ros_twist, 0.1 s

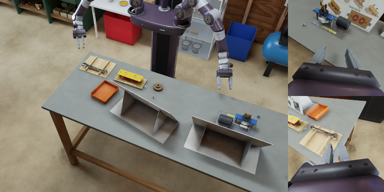R 466 -453 112, 67 46 -58, 57 -82 1, 23. L 398 629 85, 77 35 -54, 41 -91 0, 64. Base. Camera 1767 636 1452, -60 -26 -76, -41 91 1

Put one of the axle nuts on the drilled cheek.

right_twist: {linear: {x: 0.000, y: -0.018, z: -0.008}, angular: {x: 0.00, y: 0.00, z: 0.00}}
right_gripper: {position: 0.023}
left_twist: {linear: {x: 0.000, y: -0.017, z: 0.012}, angular: {x: 0.03, y: 0.00, z: 0.00}}
left_gripper: {position: 0.064}
cmd_vel: {linear: {x: 0.000, y: 0.075}, angular: {z: 0.00}}
